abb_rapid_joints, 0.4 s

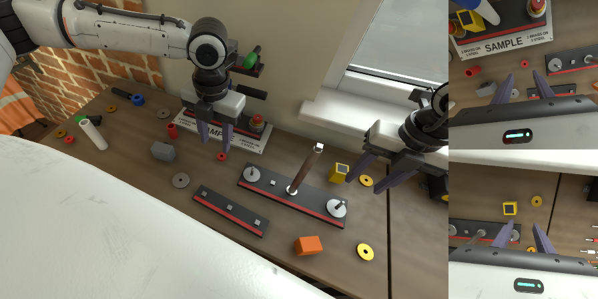R joints 89 34 -97 92 -91 83 -122, 490 -157 75, -1 1 -100, 0 -100 -1, 54. L joints 94 50 -101 114 89 -81 64, 416 209 93, 1 -1 -100, 0 -100 1, 53. Torso joints 318. Base. Head 28 54. Camera 135 34 517, 52 28 -81, 47 -88 0
T_ROB_R: MoveAbsJ [88.5,34.4,-96.6,92.2,-90.9,82.5,-122.1], vmax, fine, tool0;
T_ROB_R: g_MoveTo 53.5;
T_ROB_L: MoveAbsJ [94.3,50.3,-101.0,113.8,89.2,-81.3,63.6], vmax, fine, tool0;
T_ROB_L: g_MoveTo 53.0;
Set_torso [318.1];
Set_base [0.0,0.0,0.0];
Set_head [27.9,54.0];

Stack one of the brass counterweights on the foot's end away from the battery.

T_ROB_R: MoveAbsJ [87.2,31.7,-96.2,77.8,-90.5,82.0,-133.8], vmax, fine, tool0;
T_ROB_R: g_MoveTo 53.0;
T_ROB_L: MoveAbsJ [97.3,67.2,-104.8,110.7,89.7,-81.3,43.4], vmax, fine, tool0;
Set_torso [312.0];
